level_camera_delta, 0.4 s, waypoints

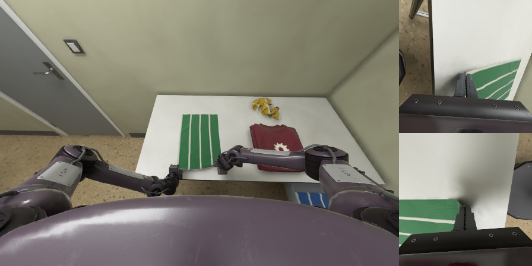R 125 814 277, 0 97 25, 1 25 -97, 2. L -137 813 253, 0 79 62, 0 -62 79, 2. Base. Head 0 57. Camera 1638, 0 84 54, 100 0 0

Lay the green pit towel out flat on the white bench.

R500507501477500500498 L500502499500500500498 B500500500
